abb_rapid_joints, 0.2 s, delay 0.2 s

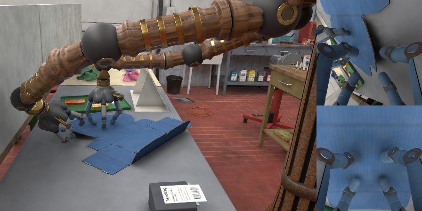R joints -2 60 -63 48 50 -87 3, 794 78 21, 0 0 -100, 75 66 0, 62, tips 0 -40 179, 42 0 179, 0 41 179, -41 0 179. L joints 40 80 -126 50 -13 61 100, 805 272 59, 5 -77 -63, -56 51 -66, 64, tips 0 41 179, 41 0 179, 0 -42 179, -42 0 179. Torso joints 381. Base. Camera -51 1076 558, 46 -83 -33, -86 -50 6
T_ROB_R: MoveAbsJ [-2.5,59.8,-62.9,48.1,50.4,-87.3,2.6], vmax, fine, tool0;
T_ROB_R: g_MoveTo 61.7;
T_ROB_R: Set_thumb [0.0,-40.1,178.7];
T_ROB_R: Set_index [42.1,0.0,178.7];
T_ROB_R: Set_middle [0.4,41.3,178.7];
T_ROB_R: Set_ring [-40.5,0.4,178.6];
T_ROB_L: MoveAbsJ [39.9,80.3,-126.4,49.7,-12.9,61.4,99.7], vmax, fine, tool0;
T_ROB_L: g_MoveTo 64.0;
T_ROB_L: Set_thumb [0.0,41.2,178.7];
T_ROB_L: Set_index [41.4,-0.1,178.9];
T_ROB_L: Set_middle [0.0,-42.4,179.0];
T_ROB_L: Set_ring [-41.7,-0.2,178.7];
Set_torso [380.6];
Set_base [0.0,0.0,0.0];

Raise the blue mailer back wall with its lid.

T_ROB_R: MoveAbsJ [-0.8,58.5,-63.6,52.4,49.8,-88.7,4.6], vmax, fine, tool0;
T_ROB_R: g_MoveTo 68.4;
T_ROB_R: Set_thumb [0.0,-41.1,178.6];
T_ROB_R: Set_index [45.1,1.8,180.5];
T_ROB_R: Set_middle [1.4,47.2,180.6];
T_ROB_R: Set_ring [-45.5,2.3,180.6];
T_ROB_L: MoveAbsJ [39.1,78.2,-125.0,48.5,-17.0,65.1,110.6], vmax, fine, tool0;
T_ROB_L: g_MoveTo 63.7;
T_ROB_L: Set_thumb [0.0,41.1,178.8];
T_ROB_L: Set_index [41.4,-0.4,179.1];
T_ROB_L: Set_middle [0.0,-42.1,178.9];
T_ROB_L: Set_ring [-41.9,-0.2,178.5];
Set_torso [378.5];
Set_base [0.0,0.1,0.0];
